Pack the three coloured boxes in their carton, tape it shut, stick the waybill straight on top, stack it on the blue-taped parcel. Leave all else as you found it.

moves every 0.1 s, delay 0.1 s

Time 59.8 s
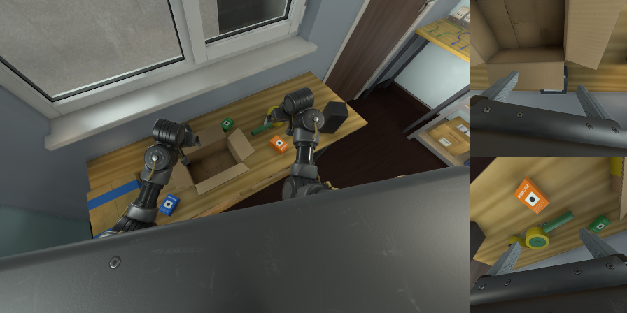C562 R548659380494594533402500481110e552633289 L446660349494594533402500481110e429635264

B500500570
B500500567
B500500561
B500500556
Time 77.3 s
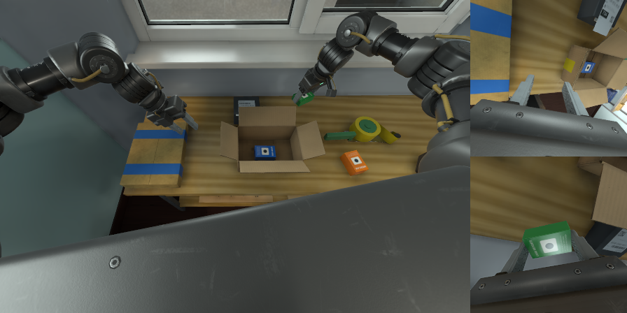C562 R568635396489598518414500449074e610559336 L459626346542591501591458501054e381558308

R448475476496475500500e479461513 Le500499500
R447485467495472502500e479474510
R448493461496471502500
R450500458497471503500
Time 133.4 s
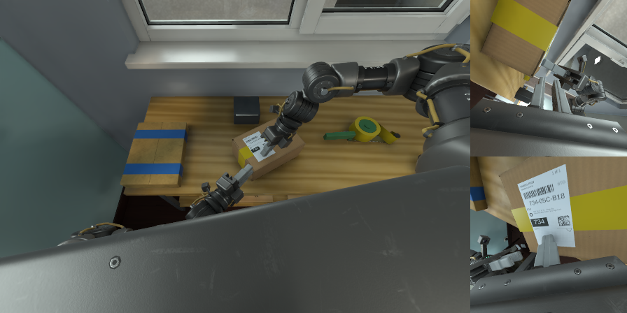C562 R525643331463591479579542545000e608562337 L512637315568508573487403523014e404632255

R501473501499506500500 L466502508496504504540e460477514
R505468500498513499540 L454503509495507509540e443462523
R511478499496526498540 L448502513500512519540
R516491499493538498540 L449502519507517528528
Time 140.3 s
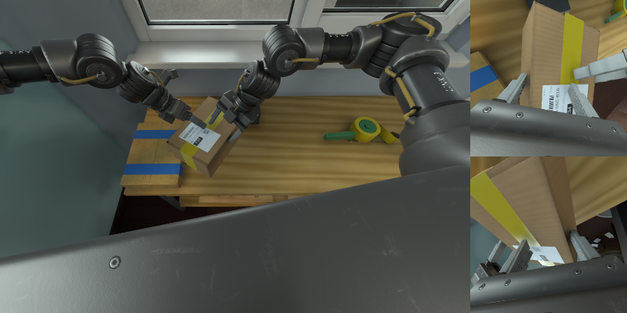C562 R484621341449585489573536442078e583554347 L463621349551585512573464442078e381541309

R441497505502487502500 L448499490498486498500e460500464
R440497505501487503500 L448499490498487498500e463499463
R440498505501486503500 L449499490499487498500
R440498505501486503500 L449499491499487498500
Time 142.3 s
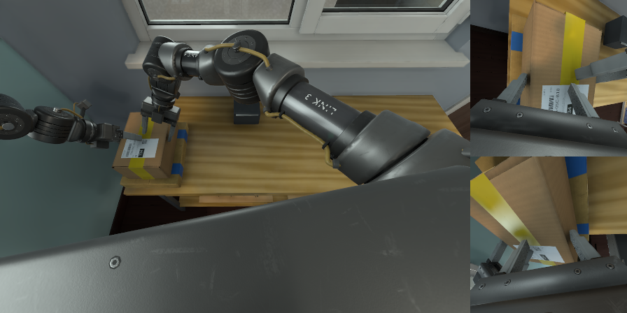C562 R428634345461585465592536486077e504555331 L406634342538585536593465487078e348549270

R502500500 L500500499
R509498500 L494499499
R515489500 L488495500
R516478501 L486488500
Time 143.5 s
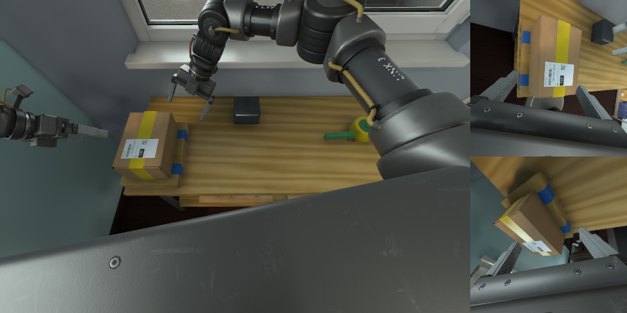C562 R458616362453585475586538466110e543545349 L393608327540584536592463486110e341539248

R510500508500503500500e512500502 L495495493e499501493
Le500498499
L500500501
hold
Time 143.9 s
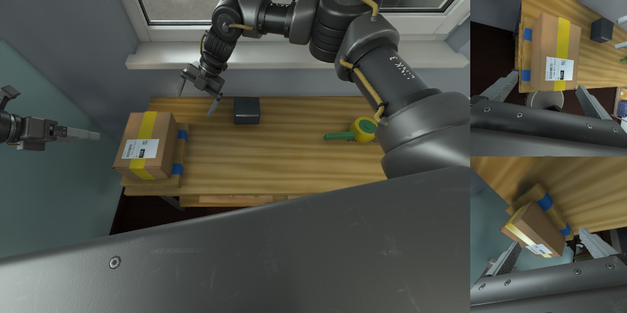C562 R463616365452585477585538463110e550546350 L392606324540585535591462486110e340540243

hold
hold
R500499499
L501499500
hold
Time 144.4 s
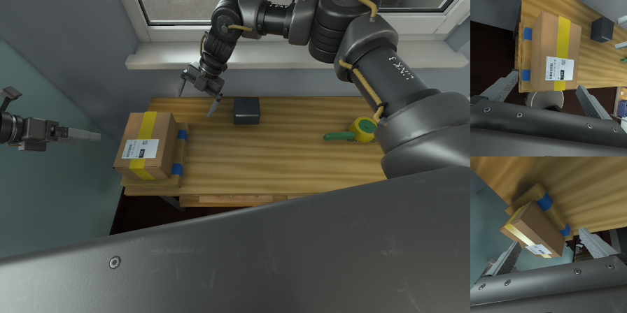C562 R463616365452585477585538463110e550546350 L392607324540585535592462486110e340540243

hold
hold
hold
hold
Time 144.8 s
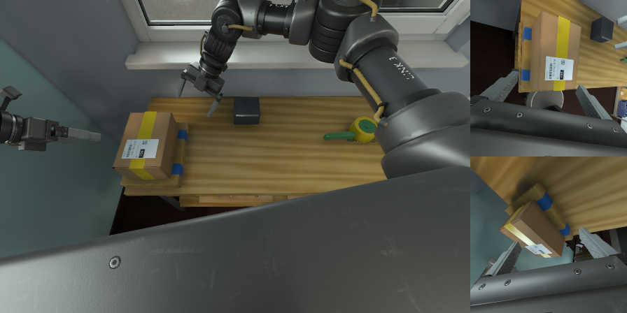C562 R463616364452585477585538463110e550546350 L392606324540585535592462486110e340540243

hold
hold
hold
hold
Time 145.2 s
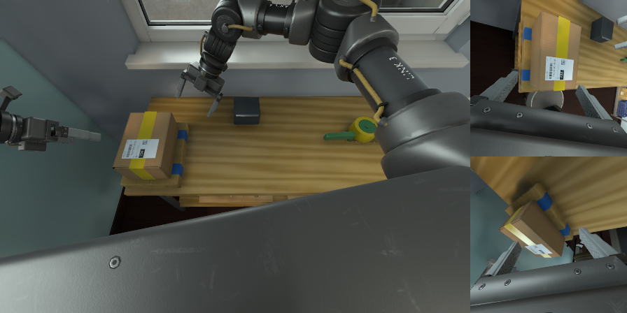C562 R463616364452585477585538463110e550546350 L392606324540585535592462486110e340540243

hold
hold
hold
hold
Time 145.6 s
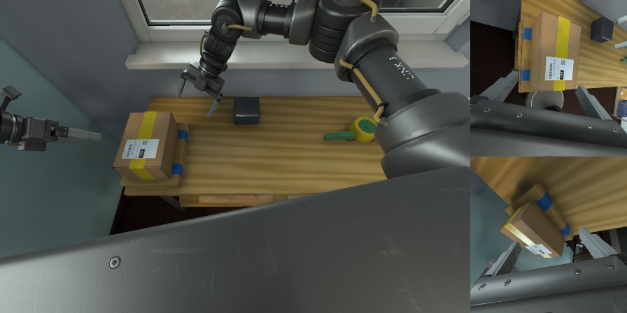C562 R463616364452585477585538463110e550546350 L392606324540585535592462486110e340540243

done
